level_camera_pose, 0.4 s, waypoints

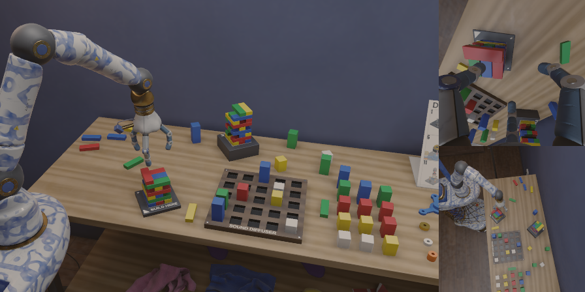R -217 763 1149, 4 100 2, 2 -2 100, 100, tips 0 -58 147, 50 29 147, -50 29 146. Base. Camera 915, 0 54 84, 100 0 0
R446691537504600502502498600100t500500500i500500500m500500500 B500500500

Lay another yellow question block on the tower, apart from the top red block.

R434695573514598512478492597100t500499500
